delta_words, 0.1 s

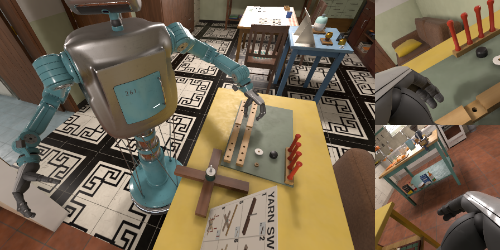R -506 570 269, 85 35 -41, -51 30 -81, 96, tips 15 -12 123, 21 106 124, 4 106 125. L 306 616 697, -12 95 -28, -92 0 40, 42, tips 15 -19 125, 21 -75 126, 4 -75 126. Base. Camera 678, -3 69 72, 100 4 0

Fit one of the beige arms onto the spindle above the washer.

R right 0 L left 5 down 16 near 10 tipaway 0 open 1t500500500i500500500m500500500 B500500500
